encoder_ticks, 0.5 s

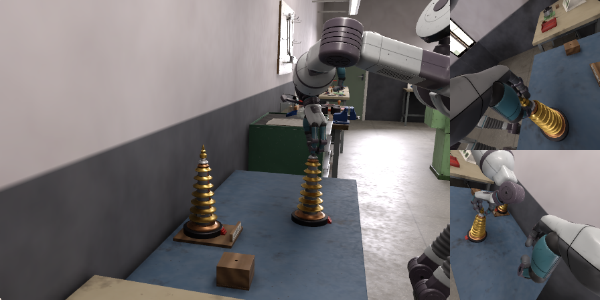R joints 149 74 -104 138 92 -64 35, 506 -195 470, 2 2 -100, 83 55 3, 13, tips 24 35 133, 26 81 136, 9 54 93. L joints 131 30 -116 114 111 -106 -163, 545 142 282, -3 4 -100, 48 -88 -5, 17, tips 21 -39 153, 34 -79 154, 8 -75 154. Torso joints 484. Base. Camera 464 1707 603, 26 -94 -21, -96 -26 1
3749,2885,861,3620,3091,1324,2446,13,24,35,133,26,81,136,9,54,93,3542,2386,725,3342,3309,836,189,17,21,-39,153,34,-79,154,8,-75,154,484,0,0,2048

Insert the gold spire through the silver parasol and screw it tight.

3751,2885,863,3619,3093,1322,2446,13,24,35,133,26,81,136,9,54,93,3539,2406,721,3286,3426,873,358,31,21,-32,153,34,-84,154,10,-84,154,483,0,0,2048
